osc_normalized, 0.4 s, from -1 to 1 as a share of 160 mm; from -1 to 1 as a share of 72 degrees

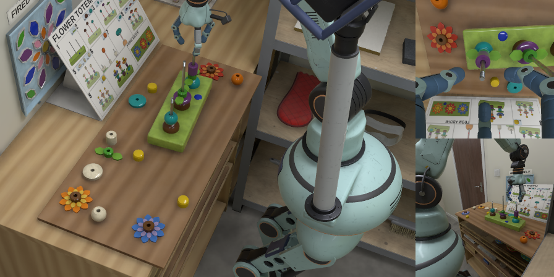R 439 -99 214, 0 0 -100, 37 93 0, 56, tips 0 -37 146, 31 18 146, -31 18 146. Base. Camera -184 1170 1378, 26 -62 -74, -88 -47 8

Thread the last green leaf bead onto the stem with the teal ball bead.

[0.107, 0.386, 0.273, 0.000, 0.001, 0.205, 0.18, 0.000, -0.004, 0.007, 0.005, 0.000, 0.007, 0.000, 0.000, 0.000, 0.000, 0.000, 0.000]
